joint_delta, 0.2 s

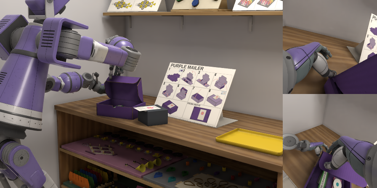R joints 95 10 -71 78 52 -69 56, 586 108 198, -9 24 -97, 97 25 -3, 36, tips 15 21 124, 24 72 125, 6 72 125, -10 41 66. L joints 59 18 -15 54 70 -47 6, 667 144 49, 9 -76 -64, -99 -12 0, 54, tips 15 -13 125, 24 -82 126, 6 -82 125, -10 -40 66. Torso joints 467. Base. Camera -907 -1416 524, 73 65 -19, 66 -75 0

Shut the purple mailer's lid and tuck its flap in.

R451557470646364519596501t499500500i500500500m500500500r500500500 L500500500500500500500502t501502500i500500500m500500500r500500500 B500500500
